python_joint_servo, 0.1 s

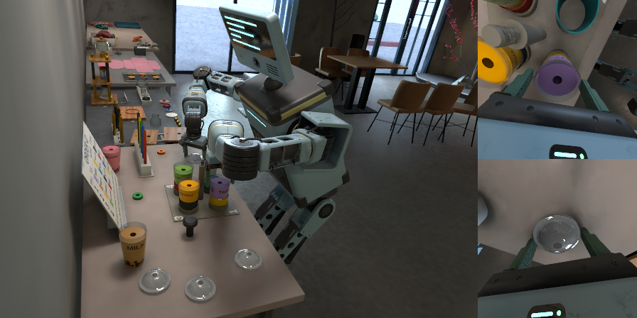R joints 121 70 -123 137 -107 80 20, 296 -329 15, -13 -15 -98, 76 -65 0, 85. L joints 122 25 -100 133 89 -80 18, 311 65 113, 0 0 -100, -100 -1 0, 90. Torso joints 411. Base. Camera 715 1095 784, -37 -81 -46, -93 37 10
right.servo_j([2.104, 1.220, -2.147, 2.389, -1.866, 1.401, 0.351])
right.gripper.move(0.085)
left.servo_j([2.137, 0.430, -1.747, 2.319, 1.558, -1.403, 0.316])
left.gripper.move(0.090)
torso.move(0.411)
base.move(0.000, 0.000, 0.000)

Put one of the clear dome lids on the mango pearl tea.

right.servo_j([2.115, 1.225, -2.139, 2.396, -1.852, 1.413, 0.349])
right.gripper.move(0.084)
left.servo_j([2.146, 0.432, -1.735, 2.321, 1.575, -1.409, 0.315])
